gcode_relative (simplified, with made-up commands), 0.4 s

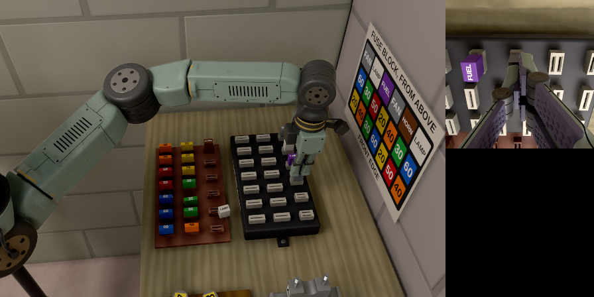R 824 182 95, 1 1 -100, 1 -100 -1, 0. Base. Camera 587 -424 823, 7 68 -73, 100 -9 1

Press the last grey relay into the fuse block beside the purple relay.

G91 G1 X-3.3 Y2.6 Z26.0
